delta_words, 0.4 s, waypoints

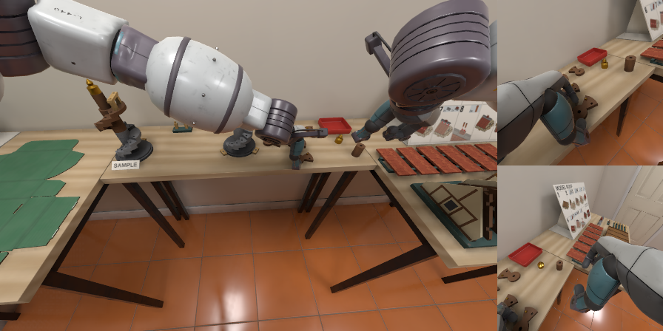R 314 271 343, -8 95 30, 98 2 18, 27, tips 24 25 133, 25 91 135, 9 55 93. L 175 425 428, 28 96 -6, -28 2 -96, 27, tips 24 -26 134, 25 -91 135, 9 -54 93. Base. Camera 434, 0 73 68, 100 0 0

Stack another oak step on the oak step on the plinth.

R left 1 open 1t500500500i500500500m500500500 L right 1 down 12 tipaway 0 close 1t500500500i500500500m500501500
